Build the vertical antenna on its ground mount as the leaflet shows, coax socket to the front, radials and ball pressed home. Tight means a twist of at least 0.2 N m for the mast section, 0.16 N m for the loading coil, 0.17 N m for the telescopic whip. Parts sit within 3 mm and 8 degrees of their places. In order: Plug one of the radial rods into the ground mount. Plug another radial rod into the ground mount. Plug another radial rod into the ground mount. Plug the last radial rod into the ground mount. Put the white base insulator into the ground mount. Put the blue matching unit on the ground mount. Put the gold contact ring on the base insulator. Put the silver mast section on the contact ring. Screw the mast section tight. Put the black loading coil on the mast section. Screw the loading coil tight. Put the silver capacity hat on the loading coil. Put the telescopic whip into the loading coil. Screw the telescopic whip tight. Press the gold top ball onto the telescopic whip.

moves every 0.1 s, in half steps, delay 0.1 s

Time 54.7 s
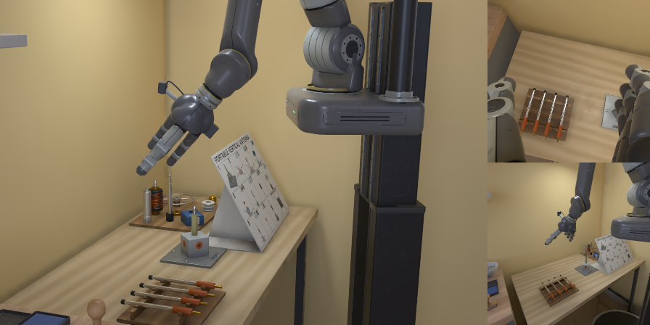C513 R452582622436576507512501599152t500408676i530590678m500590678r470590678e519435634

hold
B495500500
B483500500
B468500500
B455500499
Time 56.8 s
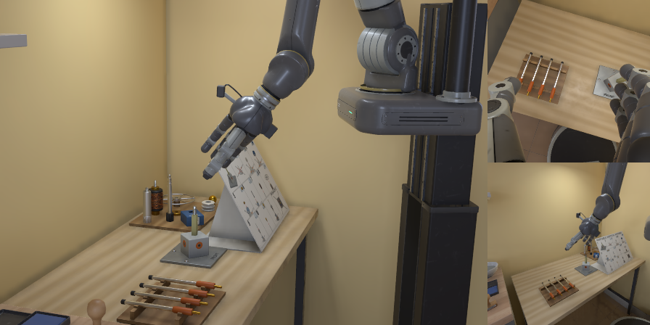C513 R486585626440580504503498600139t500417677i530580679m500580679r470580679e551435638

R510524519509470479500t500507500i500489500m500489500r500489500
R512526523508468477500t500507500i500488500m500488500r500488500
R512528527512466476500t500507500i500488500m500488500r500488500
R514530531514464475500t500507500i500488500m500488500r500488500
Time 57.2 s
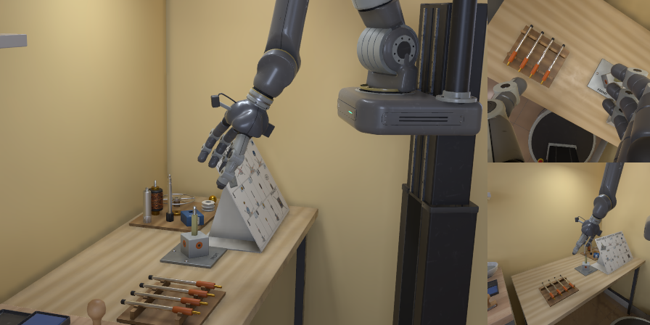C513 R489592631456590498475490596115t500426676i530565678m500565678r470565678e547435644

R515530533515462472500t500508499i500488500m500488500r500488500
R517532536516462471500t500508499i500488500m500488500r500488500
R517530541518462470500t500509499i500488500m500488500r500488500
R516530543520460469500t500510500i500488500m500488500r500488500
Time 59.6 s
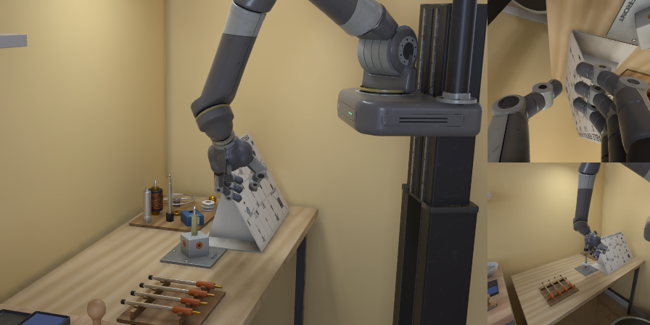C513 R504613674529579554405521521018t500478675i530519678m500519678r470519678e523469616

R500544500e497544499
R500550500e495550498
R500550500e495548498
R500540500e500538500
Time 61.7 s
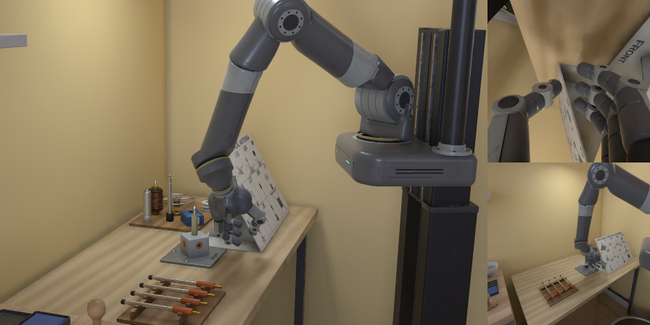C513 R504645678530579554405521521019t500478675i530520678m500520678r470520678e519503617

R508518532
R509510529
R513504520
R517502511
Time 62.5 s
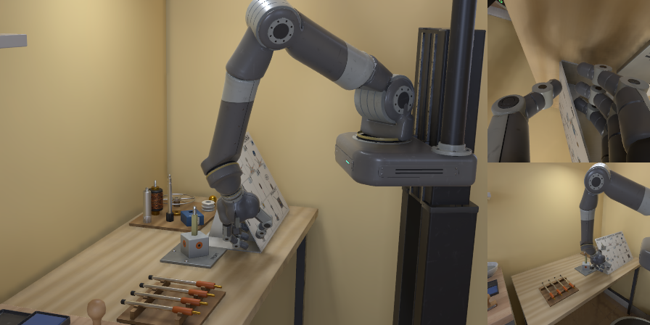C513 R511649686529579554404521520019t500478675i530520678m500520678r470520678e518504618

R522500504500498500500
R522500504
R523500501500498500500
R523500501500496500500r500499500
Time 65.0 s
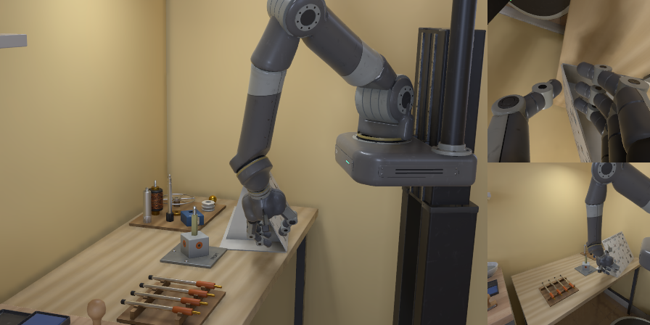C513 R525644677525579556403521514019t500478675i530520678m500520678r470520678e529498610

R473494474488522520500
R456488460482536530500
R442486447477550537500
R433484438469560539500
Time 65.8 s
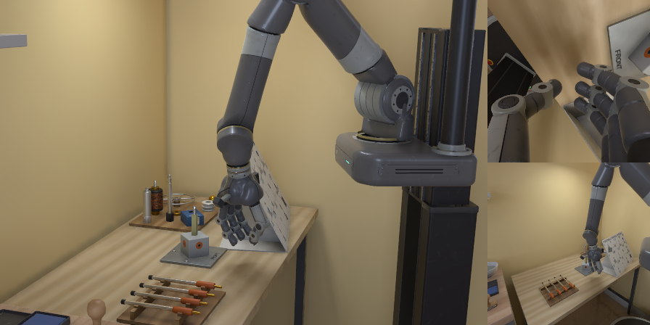C513 R502640654509599511434498575019t500478675i530520678m500520678r470520678e530478640

R440488446462558513500
R442488447462556509500
R441488445460556505500e481506592
R439488444456558503500e477516594
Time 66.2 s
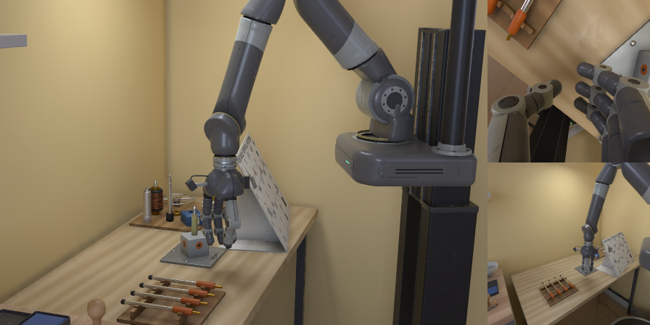C513 R489637641498598482472517595019t500478675i530520678m500520678r470520678e526477659

R438490442453558497500e475526602
R439490444452556496500
R451500449460544494500
R462514459469530494500
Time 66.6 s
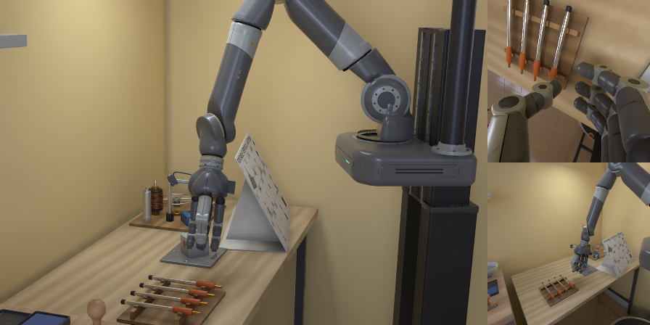C513 R477635630489590457509544589019t500478675i530520678m500520678r470520678e522482673

R477528469480518497500
R488532481490508498500
R495522491
hold
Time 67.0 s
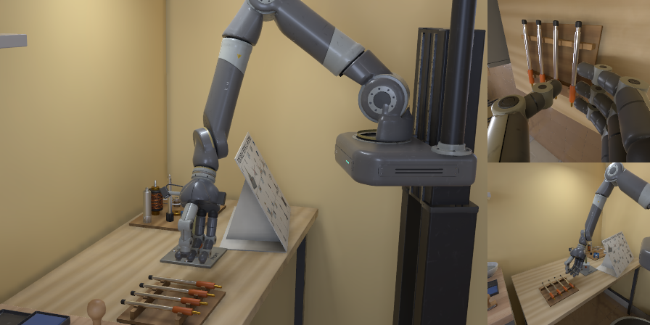C513 R471640623485583447524555580019t500478675i530520678m500520678r470520678e515492683

hold
hold
R498522492
R496544484
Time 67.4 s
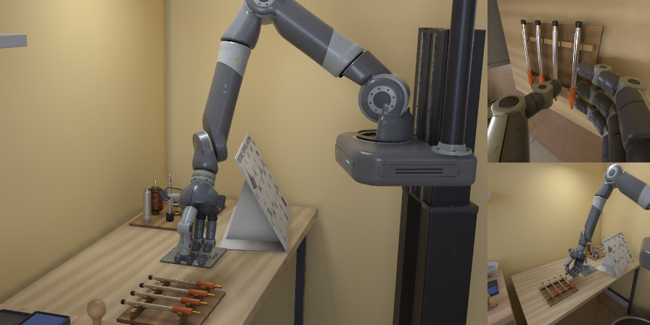C513 R471640622484583446524556579019t500478675i530520678m500520678r470520678e514493684

R493548483
R495540487499500503500t500503500i500496500m500496500r500496500
R497534490t500504500r500495500
R496528493i500495500m500495500
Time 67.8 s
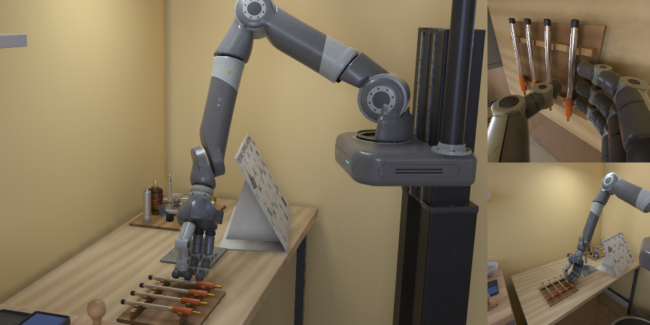C513 R470651619484583446524556579017t500479675i530518678m500519678r470519678e508506689

R497516495t500504500i500495500m500495500r500495500
Rt500504500i500495500m500495500r500495500
Rt500499500i500495500m500495500r500495500
R500500500i500495500m500495500r500495500
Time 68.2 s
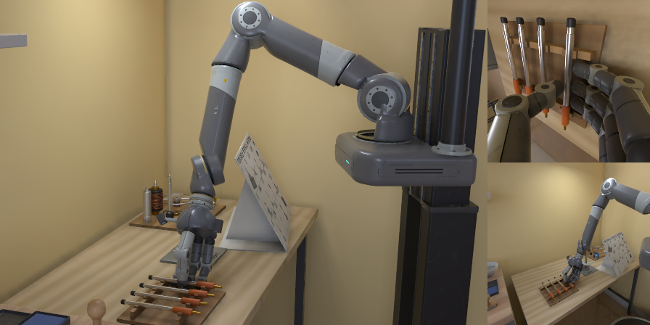C513 R469654618484582446523557579008t500481676i530513678m500513678r470513678e507509691

Ri500495500m500495500r500499500
Rt500506498i500498499m500498499r500498499
Rt500518493i500494497m500494497r500493497
Rt500528487i500489494m500489494r500487494
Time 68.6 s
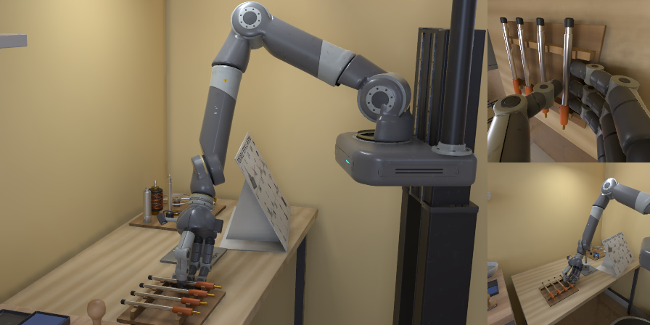C513 R469654618484583446523556579007t500480676i530510678m500510678r470511678e507509691

R500496500t500529485i500486493m500486493r500484493
R500480500i500485493m500485493
R497464504503500501500r500484493
R491462516514494504500t500527486
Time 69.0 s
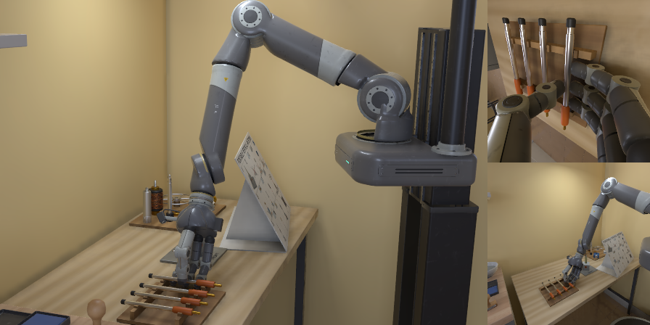C513 R469651618483583446523556579003t500483675i530510678m500510678r470510678e509504688

R482466530527488508500
R472476542537482510500e522438396
R467486549542478512500e520454388
R465492553545478512500e519468381
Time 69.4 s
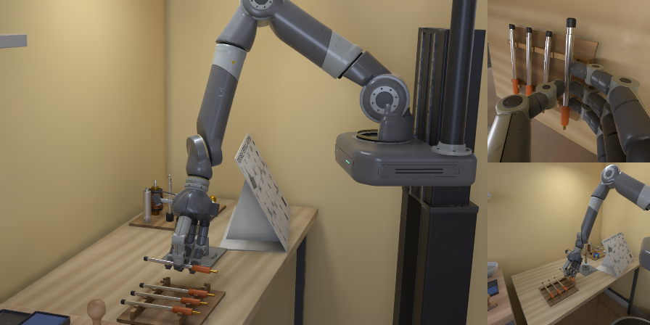C513 R464645626482591463511539591003t500483675i530510678m500510678r470510678e513491668

R466494547543478509500e517482378
R468494542540480506500e517494382
R471496543537482505500e516504390
R471498543539482504500e516514394
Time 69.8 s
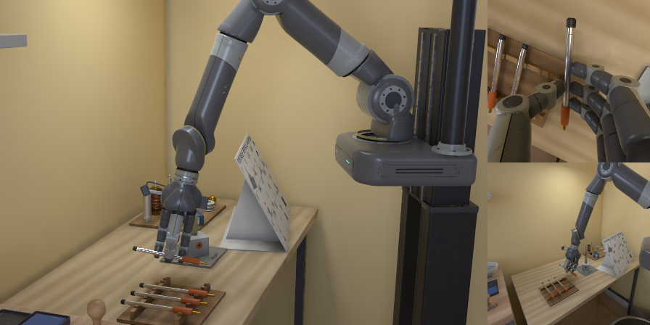C513 R457644636480597488493511599003t500483675i530510678m500510678r470510678e517489646

R468500546543478504500e515526388
R465500553548476502500e516540381
R461500555550474501500e513554384
R461502559553474497500e513572384
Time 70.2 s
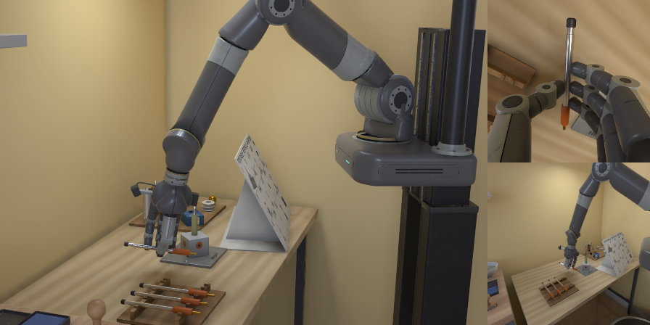C513 R451643646478597511479484596003t500483675i530510678m500510678r470510678e519494629

R460504562554474496500e513590387
R467514549547480495500e509592407
R482528534532486497500e502582436
R494538523520492499500e497564461
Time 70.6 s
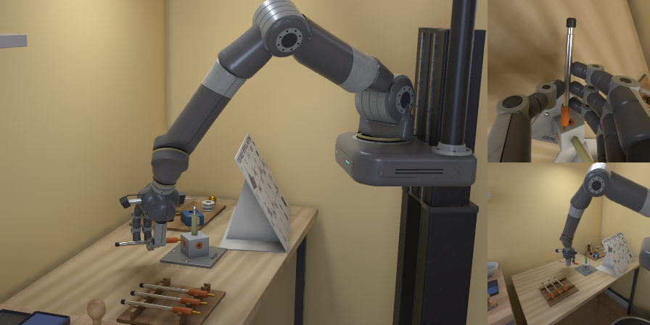C513 R443645659476588540461453579003t500483675i530510678m500510678r470510678e521510609

R504538512e496544480
R506526503e498528488
R504510503
hold
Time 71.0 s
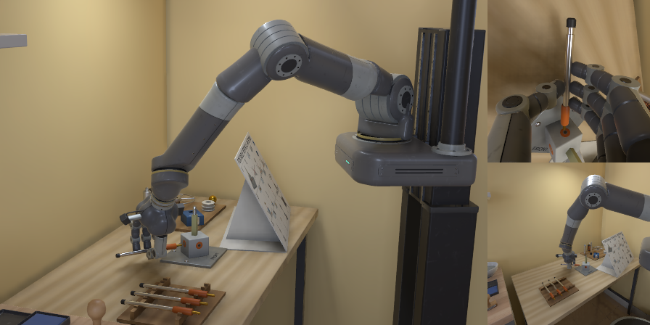C513 R442652662475585547458447574003t500483675i530510678m500510678r470510678e520520604

hold
hold
R501498502
R503494505498500501500
R506492506499500503500
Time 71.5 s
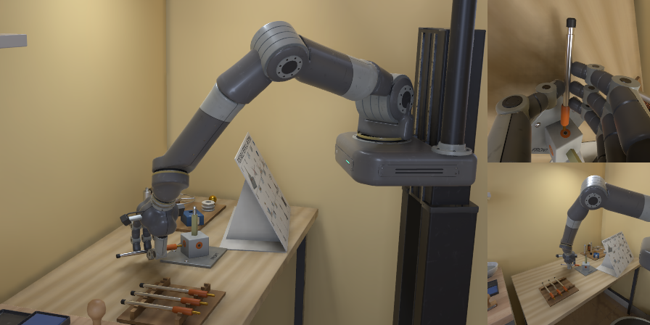C513 R443652662475585547459447574003t500483675i530510678m500510678r470510678e520520603

R508496507
R509498504
R509500504
R510500506
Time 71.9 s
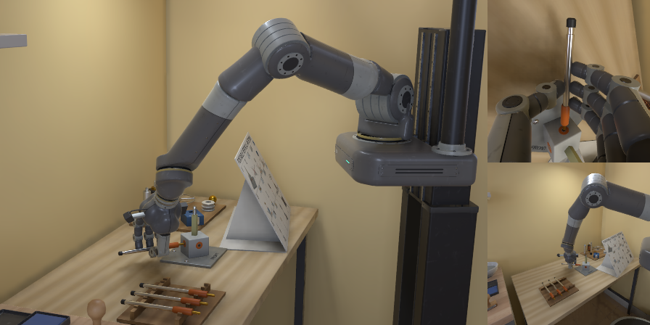C513 R444651664474584547459447574003t500483675i530510678m500510678r470510678e521518603

R510500506
R509500504
R510500506
R510500506
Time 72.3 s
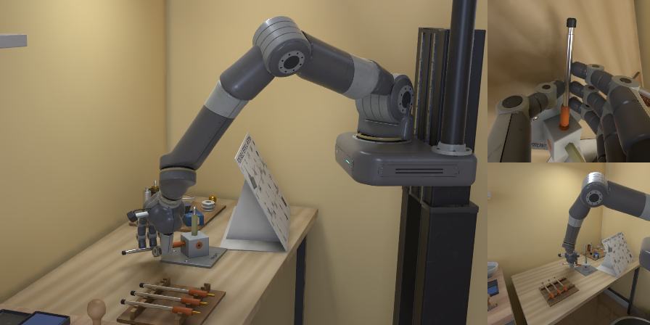C513 R446651665474584547459447574003t500483675i530510678m500510678r470510678e521517603

R510500506
R512500505
R513500507
R516500509
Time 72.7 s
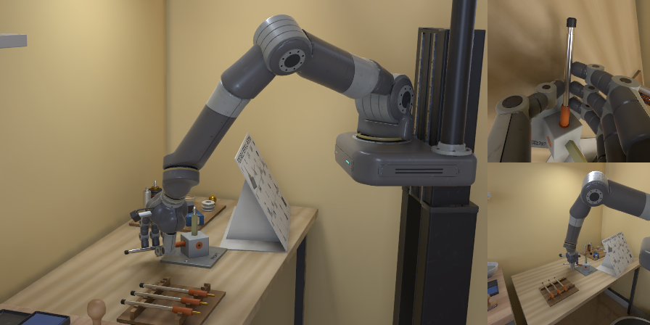C513 R448651665473584546459446574003t500483675i530510678m500510678r470510678e522517603

R520500512
R524502515499502498500
R503498501500500500500
R501500502
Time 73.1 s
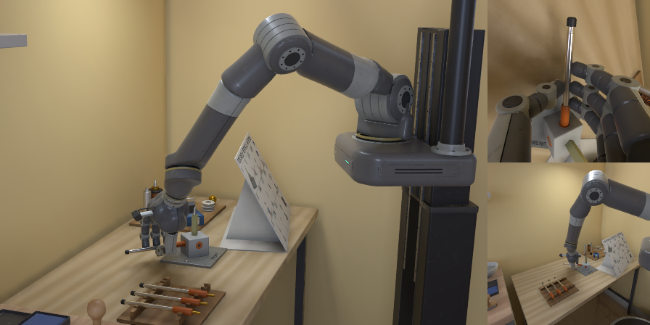C513 R448651666473585546459447574003t500483675i530510678m500510678r470510678e522516604

hold
hold
hold
R504498503500502500500
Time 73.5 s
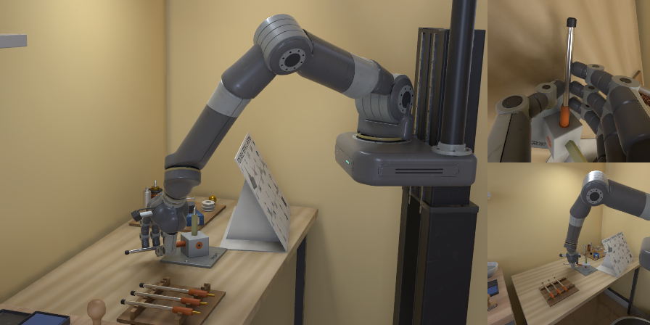C513 R448651666473584546459446574003t500483675i530510678m500510678r470510678e522516603

hold
R500500500
R495500498499500498500
hold
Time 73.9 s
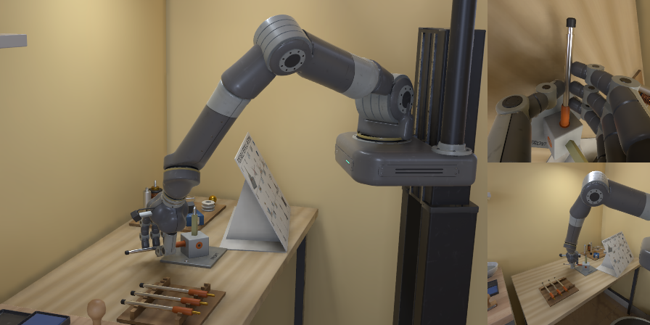C513 R448651666474585546459447574003t500483675i530510678m500510678r470510678e521517604

hold
R494498497
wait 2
R497500499499502503500t500517492i500491496m500491496r500491496
R500500500t500503499i500498499m500498499r500498499
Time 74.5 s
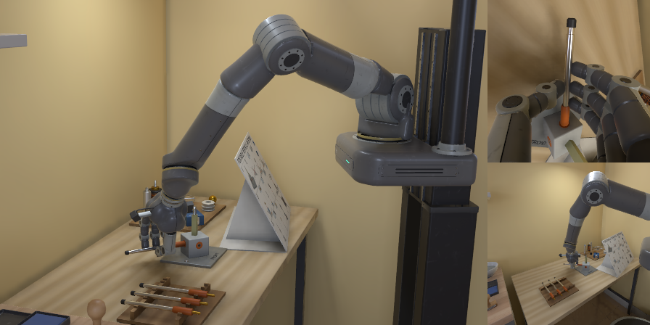C513 R448651666475585546459447574003t500483675i530510678m500510678r470510678e521517604

Rt500499500i500501500m500501500r500501500
Rt500497500i500503500m500502500r500502500
Rt500497500i500504500m500503500r500503500
Rt500495500i500507500m500507500r500507500
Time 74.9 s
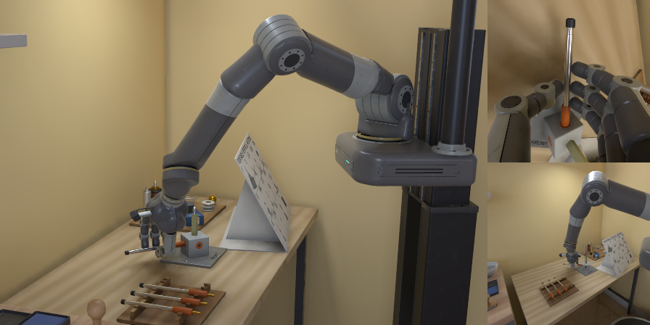C513 R448651665474585546460447575008t500480675i530513678m500512678r470513678e521517604

Rt500495500i500507500m500508500r500507500
Rt500498500m500506500
R500496500t500501500
R505480493498502501500
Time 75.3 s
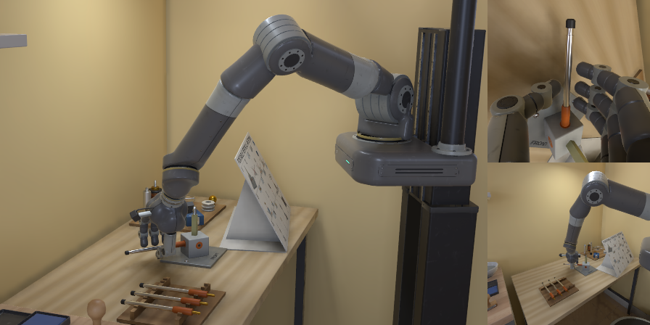C513 R448651665474585546460447575020t500476675i530519678m500519678r470519678e521517604

R511464478494504501500
R520458453475512504500
R527462431458520506500t500500501
R527472427450524504500e500402598
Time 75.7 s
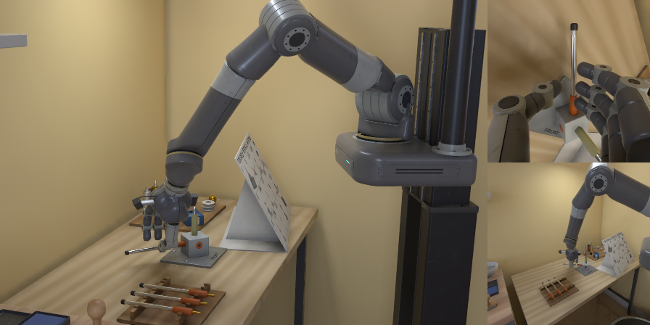C513 R451644657474590536467456584018t500478675i530520678m500520678r470520678e524507607

R527482427446526501500e491422611
R525488428445528499500e488436617
R523488431447526499500e485452617
R522488434451524497500e484466615
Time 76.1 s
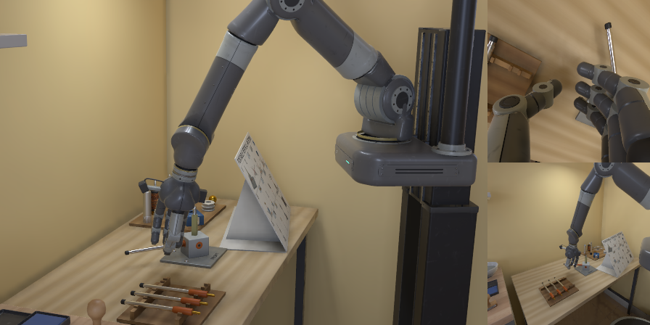C513 R458640639478597501488496599019t500478676i530520678m500520678r470520678e523487634

R521490437452524494500e482480616
R525492432447526490500e480494612
R527490422441528486500e477506603
R524494422442528485500e474518584
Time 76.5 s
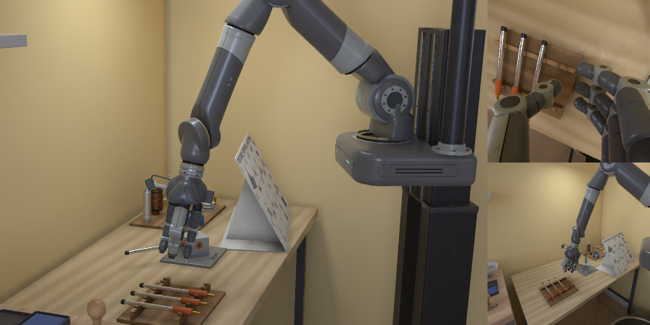C513 R463638625481594473506528596019t500478676i530520678m500520678r470520678e520484650

R518506432452522487500e469532566
R512520446465516489500
R503530467478508493500
R500530482
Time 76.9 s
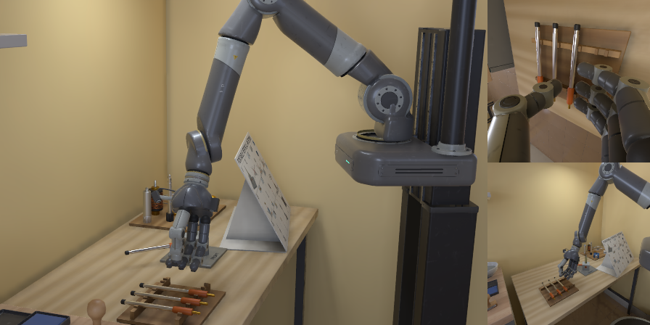C513 R467640611484584449524554581019t500478676i530520678m500520678r470520678e514490663

R499518494
hold
hold
hold
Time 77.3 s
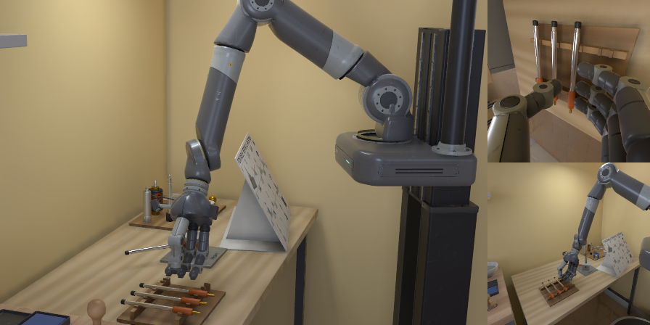C513 R467643610484583447524556580019t500478676i530520678m500520678r470520678e511494665

R499516494
R496532488
R494536489
R496532493t500505500i500496500m500496500r500496500
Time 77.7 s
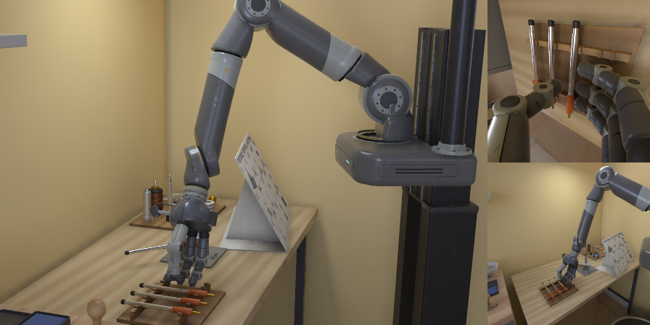C513 R466648608484583447524556580019t500478676i530520678m500520678r470520678e509498665

R498526492t500506500i500495500m500495500r500495500
R499522494r500495500
R498514496t500506500i500495500m500495500r500495500
Rt500501500i500495500m500495500r500495500
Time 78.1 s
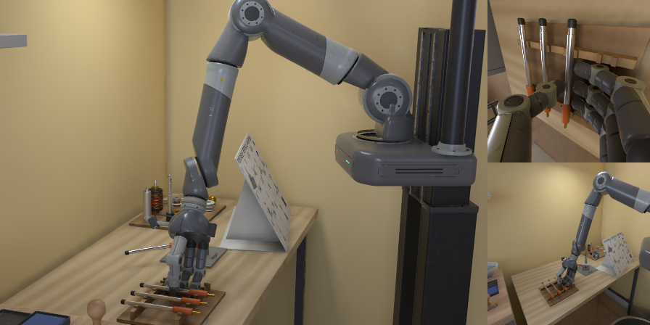C513 R466653606484583447524556580010t500482676i530516678m500516678r470516678e505503665

Ri500495500m500495500r500495500
Rt500502499i500499500m500499500r500499500
Rt500514494i500496498m500496498r500495498
Rt500525488i500490495m500491495r500490495
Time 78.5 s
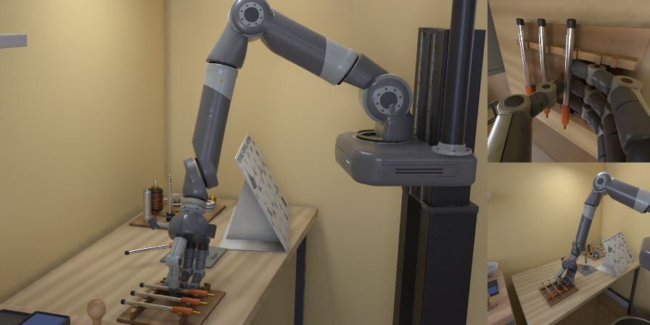C513 R466654606484583447524556580007t500482677i530513678m500513678r470513679e505504665

Rt500532483i500485493m500485493r500485493
hold
Rt500529484r500485493
R501496502
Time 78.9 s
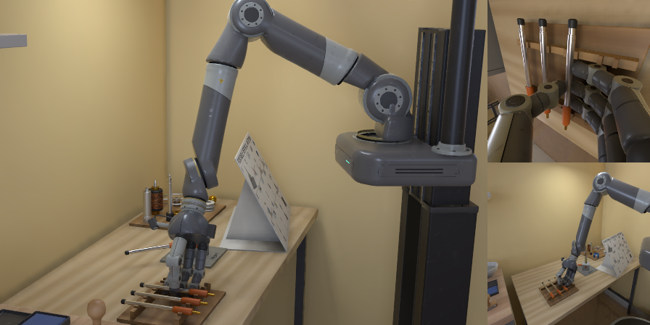C513 R466654606484583447524556580004t500485676i530512678m500512678r470513678e505504665

R501478502
R502460504501496502500
R507458512506484511500
R509466525513468520500
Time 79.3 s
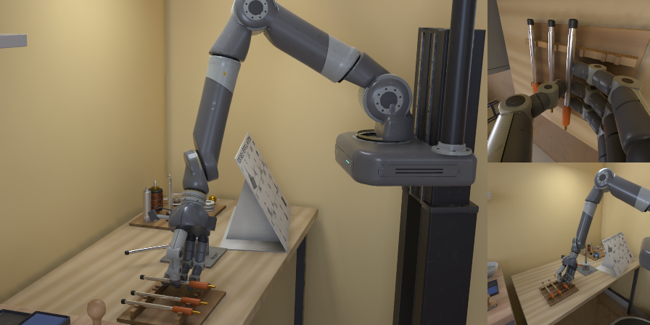C513 R466647608483584448517555582004t500485675i530513678m500512678r470512678e509498665

R513478541521450532500
R517488550528434540500
R520494551529430537500
R519494549529434534500
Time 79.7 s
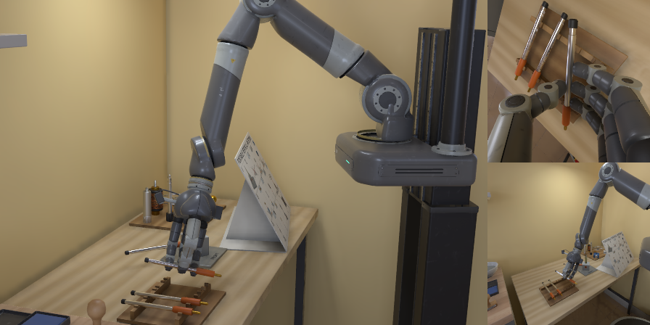C513 R469643618482588456465536586004t500485675i530513678m500512678r470512678e513491669

R519496540526444527500
R514498527516462517500
R510500515509476509500
R509502513508482507500
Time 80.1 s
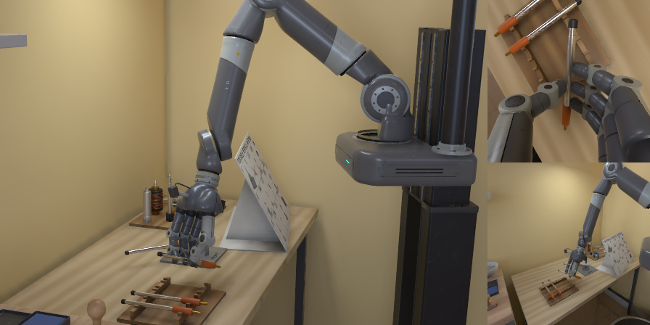C513 R472643625481591462436518575004t500485675i530513678m500512678r470512678e515489673

R508500511509482509500
R507498514509480509500
R507498514508480507500
R513502511508480507500e504508541
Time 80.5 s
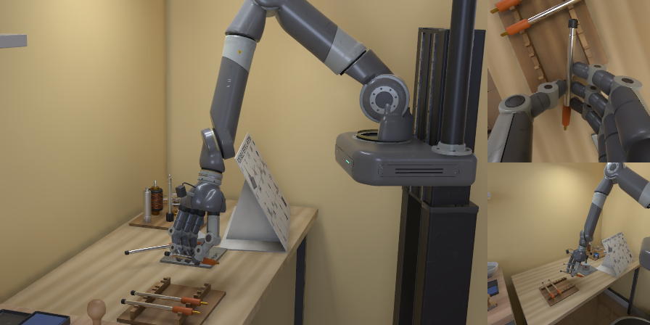C513 R474643628481592465425509565004t500485675i530513678m500512678r470512678e516488676

R513502516512474510500e505522586
R520498534521450518500e512510575
R532496548532424526500e519488531
R538498550536414526500e520474494
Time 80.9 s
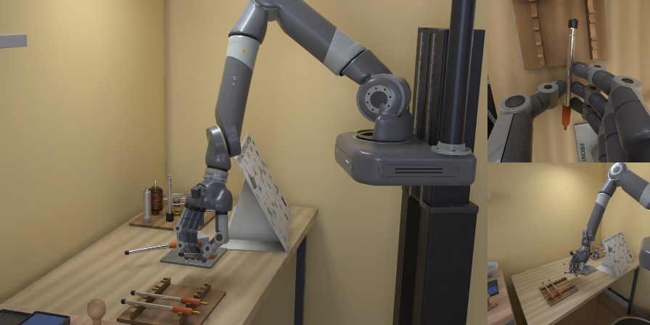C513 R479642635480594473405488530004t500485675i530513678m500512677r470512678e519489690

R538500550537414523500e518472479
R536502547534422518500e514476475
R530506540529436512500
R520518530520456508500
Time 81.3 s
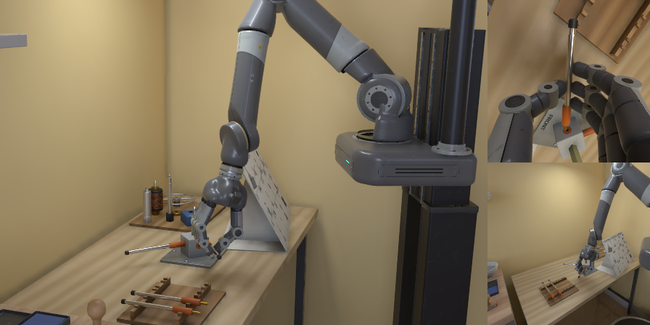C513 R486643645478596484408474472004t500485675i530513678m500512677r470512678e522485688

R509532522514472504500
R502538517507486501500
R500536509
R500520504t500528486i500484493
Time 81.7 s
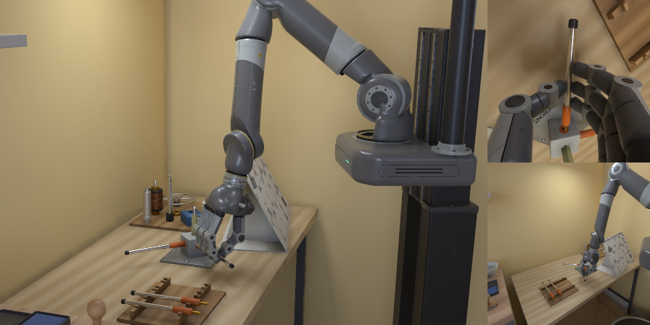C513 R487650650478597487415474453004t500485675i530513678m500512677r470512678e519489689

hold
hold
hold
R498500501
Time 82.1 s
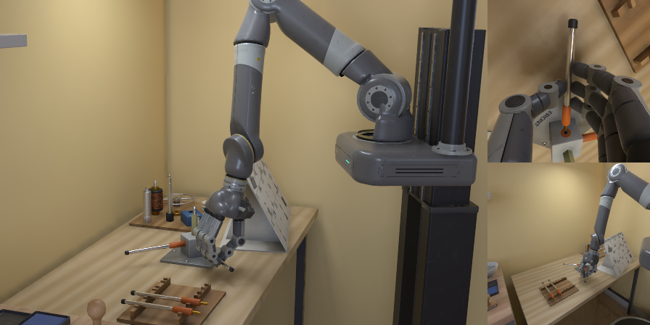C513 R487651650478597487415474454004t500485676i530513678m500512677r470512678e517492690

R497498504
R497496506
R495498507
R494500510
